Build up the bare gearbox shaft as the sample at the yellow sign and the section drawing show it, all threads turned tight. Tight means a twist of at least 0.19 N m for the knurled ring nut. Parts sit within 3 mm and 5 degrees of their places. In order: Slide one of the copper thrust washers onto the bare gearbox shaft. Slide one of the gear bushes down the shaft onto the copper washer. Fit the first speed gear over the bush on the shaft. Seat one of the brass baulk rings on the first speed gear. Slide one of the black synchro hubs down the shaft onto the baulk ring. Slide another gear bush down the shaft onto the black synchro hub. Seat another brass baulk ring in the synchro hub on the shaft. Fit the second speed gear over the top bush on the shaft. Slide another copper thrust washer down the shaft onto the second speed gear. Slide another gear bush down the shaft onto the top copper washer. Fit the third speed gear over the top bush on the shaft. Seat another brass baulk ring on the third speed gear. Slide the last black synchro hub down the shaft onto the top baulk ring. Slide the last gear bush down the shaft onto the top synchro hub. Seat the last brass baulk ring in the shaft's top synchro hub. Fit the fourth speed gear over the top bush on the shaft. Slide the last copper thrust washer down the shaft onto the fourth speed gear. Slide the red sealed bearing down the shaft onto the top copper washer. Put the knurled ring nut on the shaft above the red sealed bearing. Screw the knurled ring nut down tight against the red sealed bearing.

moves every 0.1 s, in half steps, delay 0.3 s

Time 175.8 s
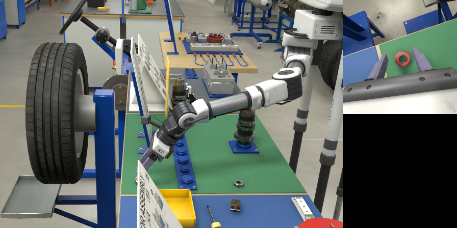C523 R482677547443582502502500600059e598612579

R502538501
R500530500
R500520500
R500512500
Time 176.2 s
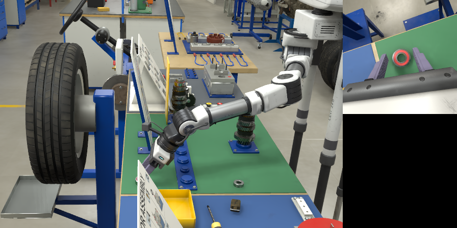C523 R482683548443582502502500600059e598615579

R500506500
hold
R500500500500500500460
R500500500500500500460
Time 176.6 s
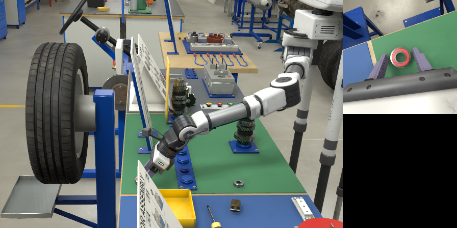C523 R482687548443582502503500600059e597618580

R500500500500500500460
R500500500500500500460
R500500500500500500490
R500500500500500500490
R500500500500500500490
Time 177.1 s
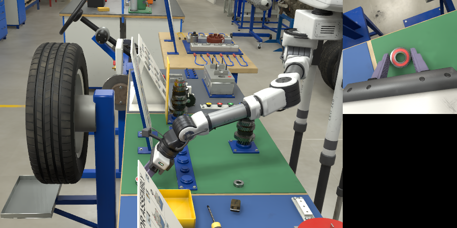C523 R482687548443582502503500600046e597618580

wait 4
R502480501500502500500
R508458506500504500500
R523434518499514502500
R543426533500524500500
R561428545500532500500
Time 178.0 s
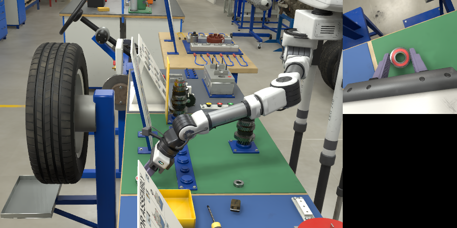C523 R483685548443582502503500600046e597617580

R574434557502536501500
R580444562502538501500
R582448564501538498500
R583452565501540498500
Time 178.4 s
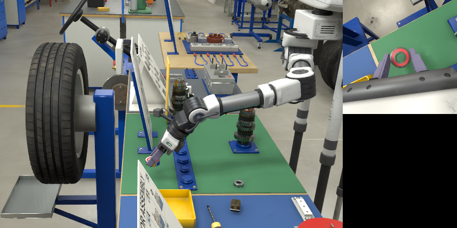C523 R492671555444582511520501598046e608610576

R585456566501540498500
R587460567503540499500e569486501
R587460567502540501500
R587460567500540500500
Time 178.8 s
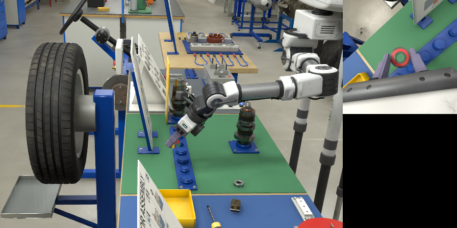C523 R511659570450582527548500587046e628605574

R589462567500540500500
R589462567503540499500
R590464566503540499500
R591464568501540498500
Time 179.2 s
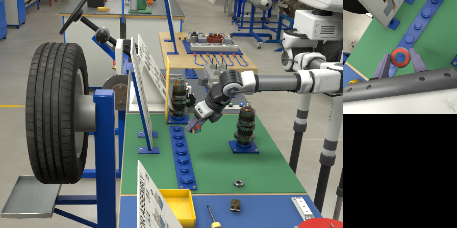C523 R528651584459582540570501571046e641602575

R591466568501540498500
R591468568501538498500e550492514
R591468568503538499500e548492516
R591470568502538501500e545496517
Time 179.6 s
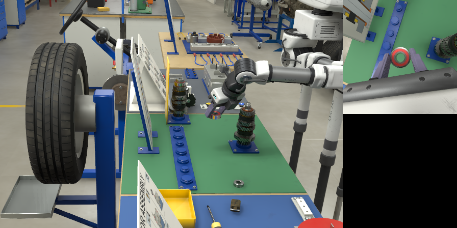C523 R544645596470582548585500552046e650602577

R590474566502538501500e545502517
R578482556501534498500e538502514
R565490547501530498500e524504510
R543500533503522499500e513508505
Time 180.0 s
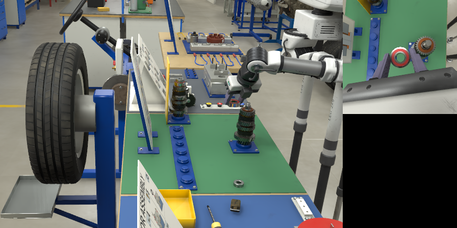C523 R565638611485582555597501525046e663600581

R526508520502514501500
R513506510500508500500
R506502502
hold
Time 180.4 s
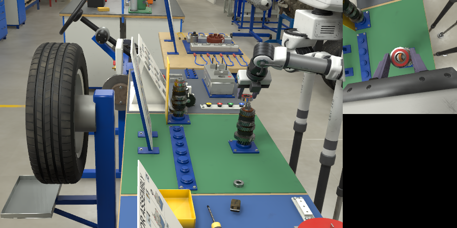C523 R574637618494582557599500510046e666601582

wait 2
R502508501
R504518502
R504526502
R502526501
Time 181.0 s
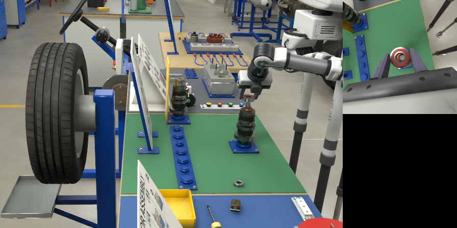C523 R575638619495582557600500508046e667602583

R501526498
R501524498
R500520500
R500514500
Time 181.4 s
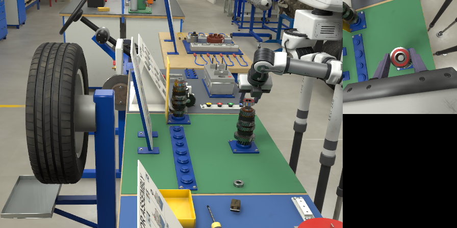C523 R576642619495582557600500508046e668604583

R500508500
hold
hold
R500500500
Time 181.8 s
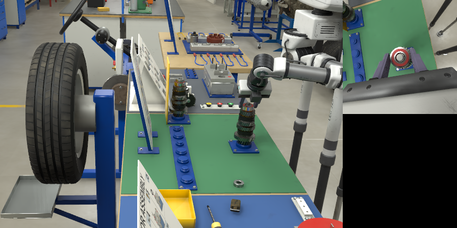C523 R576647619496582557600500508046e668607583

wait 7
R500500500500500500511
hold
hold
hold
hold
hold
R500498496
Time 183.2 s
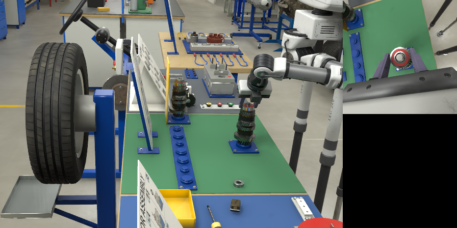C523 R576647619495582557600500508045e668607583

R501494481
R501488461
R497486434494502500500
R493492413487506499500
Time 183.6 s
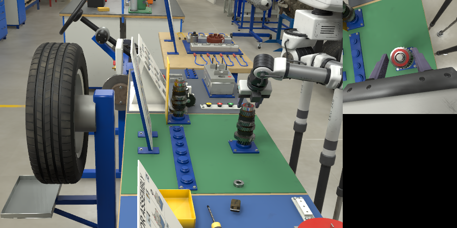C523 R576646618495582557600500508056e668607583

R488508400481508499500
R482524397477508499500e466478488
R478536398472508499500e466482488
R475544399470510500489
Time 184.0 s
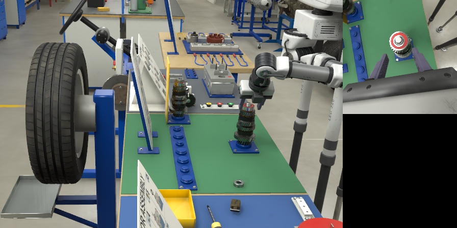C523 R576644607496584554600500506056e667605582

R474550400470510500500
R474554402470510500500
R473558404469510502500
R472560406469510502500
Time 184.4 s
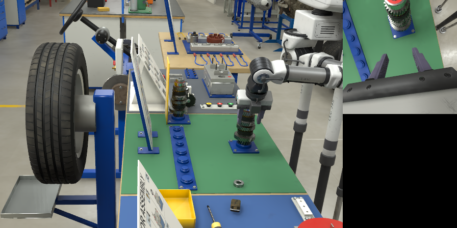C523 R571652583500593536600500499056e658603579

R472562410471510503500
R474562418472508504500
R479558431477506503500
R483552447481506503500
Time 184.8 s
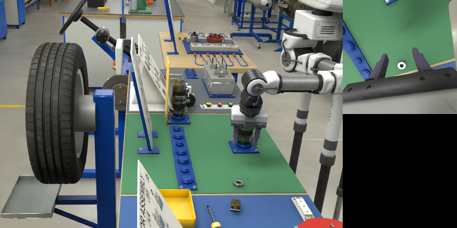C523 R567662566502598519600500493056e653604577

R489542465488504502500
R492532482493504501500
hold
R498506499497500501500
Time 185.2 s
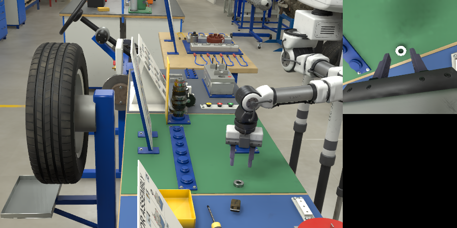C523 R563674551501600504599500488045e648608576

R500500500
hold
R502504501
R501514498
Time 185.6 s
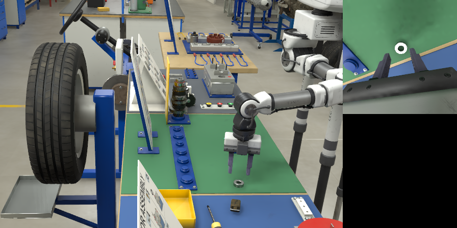C523 R561678549500600500599500487045e647610576

R502526496
R502536496
R503540499
R502536501
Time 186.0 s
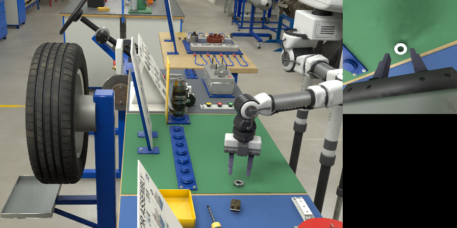C523 R562680549500600500599500487045e647610576

R500528500
R498516499
R500510500
hold
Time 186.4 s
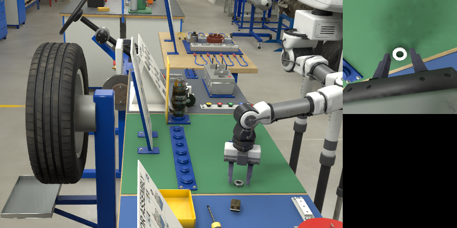C523 R562687549500600500599500487045e647614576

hold
R500500500500500500460
R500500500500500500460
R500500500500500500460
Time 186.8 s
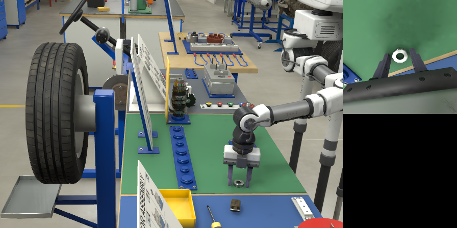C523 R562689549500600500599500487045e646615576

R500500500500500500463
hold
hold
R502478501
